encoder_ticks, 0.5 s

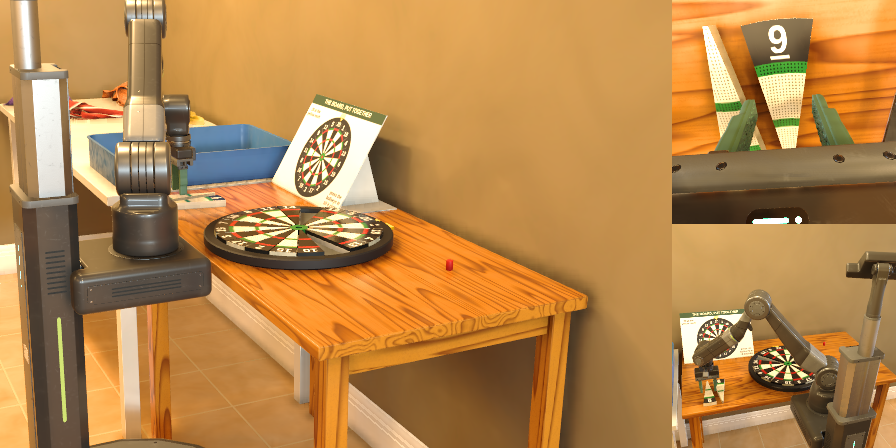R joints -70 52 75 0 52 -109, 316 510 43, 0 0 -100, 0 100 0, 54. Torso joints 446. Base. Camera -535 -2010 700, 45 85 -28, 88 -47 2
1248,2644,2907,2045,2640,805,54,446,0,0,2048

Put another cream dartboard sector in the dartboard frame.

1248,2662,2909,2045,2620,805,54,446,0,0,2048
